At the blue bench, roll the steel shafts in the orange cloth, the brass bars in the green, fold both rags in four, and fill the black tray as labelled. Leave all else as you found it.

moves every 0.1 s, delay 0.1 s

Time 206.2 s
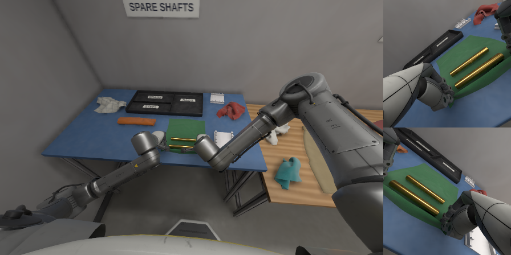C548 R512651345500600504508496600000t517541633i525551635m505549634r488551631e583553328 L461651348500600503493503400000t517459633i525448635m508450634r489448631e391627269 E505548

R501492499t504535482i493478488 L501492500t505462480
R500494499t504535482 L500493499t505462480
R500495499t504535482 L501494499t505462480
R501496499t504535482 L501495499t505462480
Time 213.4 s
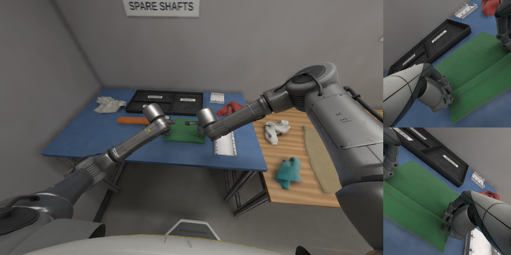C548 R514651371499599486507515599011t516537633i526564636m506564635r488567632e583547328 L463651374499599485493484401011t517462633i526434636m507436635r489435632e402619294 E505548

R501498501504500499500m500502500 L500498501504500500500t500502500i499500499m500497500
R501498501504500499500i500499500m500499500 L501497502504500499500t500499500
R500498501504500500500t500501500 L501498502504500499500
R500499501504500500500 L501498502504500500500
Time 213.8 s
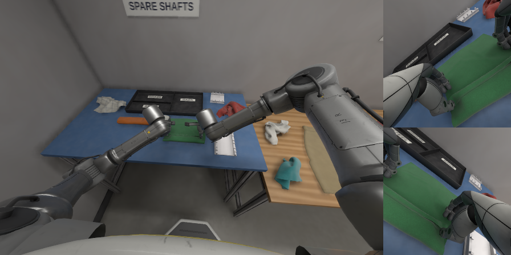C548 R514651372500600492508508599027t515529634i525572635m507572635r488572632e584548328 L463651376500600491493491401026t515471634i525428635m507428635r489428631e402620293 E505548

R501499501503500500500 L501498501503500500500
R501499500502500500500 L501498500502500500500
hold
hold
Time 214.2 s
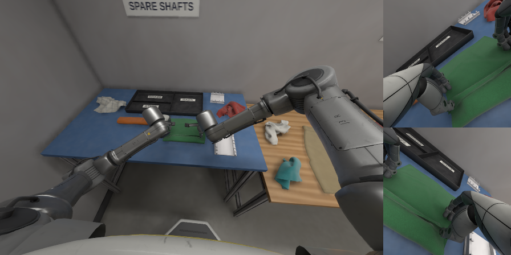C548 R514651373500600495507505600026t515530634i525572635m507572635r488572632e584549328 L463651377499600494493494400026t515471634i525429635m507428635r489428631e401620292 E505548

hold
R501496499e498497501 L501497499
R501493499e497493502 L501493499
R501486500 L501486500
R501482500 L502481500501500499500
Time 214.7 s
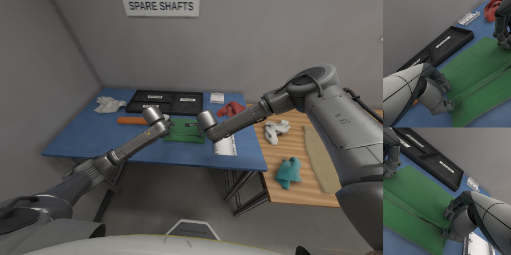C548 R514649373500600495507505600026t515530634i525572635m507572635r488572632e584547328 L463649377499600494493494400026t515471634i525429635m507428635r489428631e401620293 E505548

R504479500 L505480496502500498500
R509480499 L510481492502499497500
R516484499501500500500 L518485485504498494500
R521488498e517490494 L524490480505497492500
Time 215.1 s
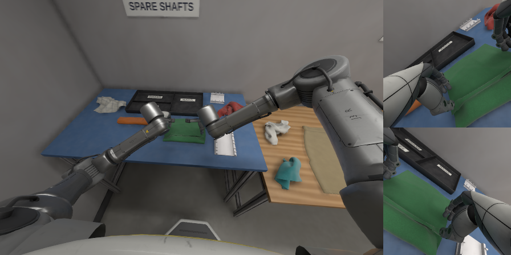C548 R516641373500600496507504600026t515530634i525572635m507572635r488572632e588541326 L466642375503600497494497400026t515471634i525429635m507428635r489428631e403621293 E505548

R525493497501500500500e519492493 L528496475507496490500
R527495497501500500500e520495492 L531499472507496489500
R527496497502500500500e521497491 L532500471508496488500e515523474
R527496497 L533500471508495488500e517522473
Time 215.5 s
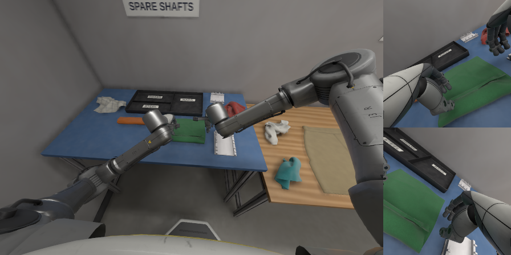C548 R526638373500600498507502600026t515530634i525572635m507572635r488572632e597538323 L478640366517598508499508400026t515471634i525429635m507428635r489428631e407629283 E505548

R528496497501500500500 L533501471508495488500
R527496497501500499500 L532501472507496488500
R525496497 L529501475507497489500
R520496498501500500500 L525501478506497491500
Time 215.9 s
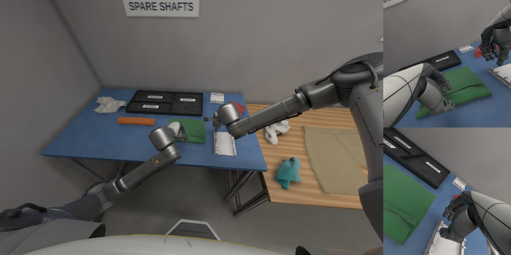C548 R536637372500600499507501600026t515530634i525572635m507572635r488572632e604537320 L490640357530593519507517402026t515471634i525429635m507428635r489428631e413636274 E505548

R514498498 L517501484504498493500
R509498498501500500500 L511500489503499495500
R504499499 L505500495
hold
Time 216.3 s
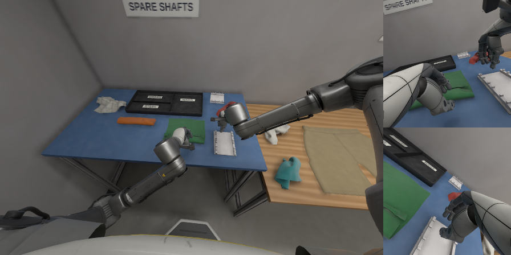C548 R543636372500600501507499600026t515530634i525572635m507572635r488572632e609537317 L499640351539588526512523404026t515471634i525429635m507428635r489428631e419642264 E505548

hold
hold
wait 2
L499499499
R499499498
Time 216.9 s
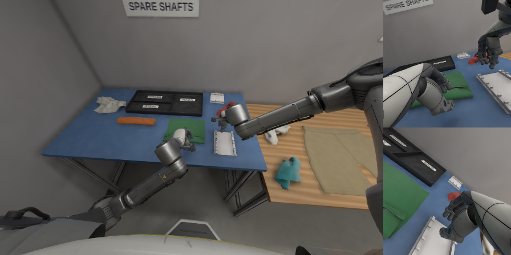C548 R543637372500600501507499600026t515530634i525572635m507572635r488572632e609537317 L499640351539588526512523404026t515471634i525429635m507428635r489428631e419642264 E505548

L499500499
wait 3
Lt500497500i501495501m500499500
Lt503484499i502479501m500487503r500494501
Lt508456490i503448493m500452503r498471502
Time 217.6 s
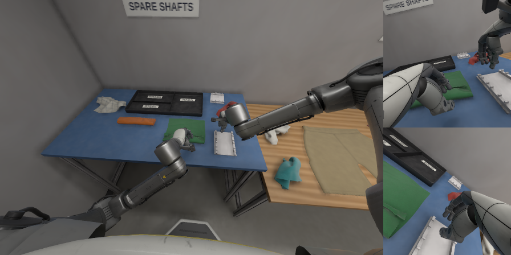C548 R542637372500600501507499600026t515530634i525572635m507572635r488572632e609537317 L499640351539588526512523404026t515469634i525425636m507427635r489428632e419642264 E505548

Lt513436473i503429473m499432492r495440492
Lt512445471i502445471m498427473r493430476
Lt508467476i500474481r495453477
Lt503488489i500490491
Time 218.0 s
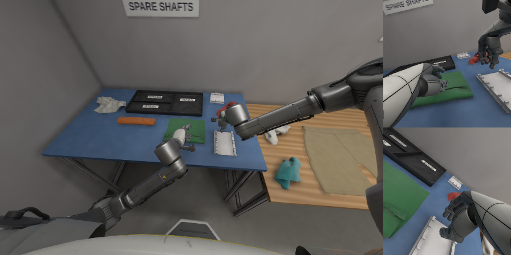C548 R542637372500600501507499600026t515530634i525572635m507572635r488572632e609537317 L499640351539588526512523404039t528404610i529352612m505347622r483358619e419642264 E505548

Lt501495494i500495495m499493493r499492492
Lm500497496r499494494
L500499498500499499500t501498498
L500500497500499498500
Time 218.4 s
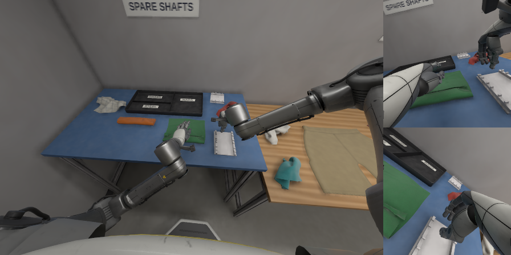C548 R542637372500600501507499600026t515530634i525572635m507572635r488572632e609537317 L499640351539588526512523404040t530396601i529346606m505335611r481345607e419642264 E505548

L501501496501499496500
L502501495501499493500
L503502493502499489500e498504482
L504503492502498486500e498505476
